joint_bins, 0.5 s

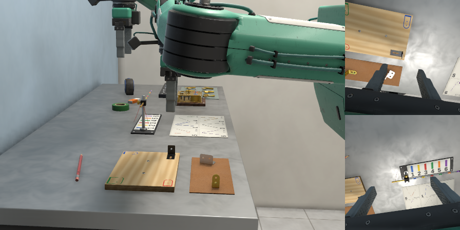R joints 92 32 -65 79 86 -116 46, 669 -219 240, 0 0 -100, 0 -100 0, 110. L joints 96 21 -85 104 96 -95 83, 516 11 138, 1 -1 -100, 0 -100 1, 60. Torso joints 563. Camera 449 1042 349, 6 -97 -23, -100 -7 1

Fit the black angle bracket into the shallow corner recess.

done
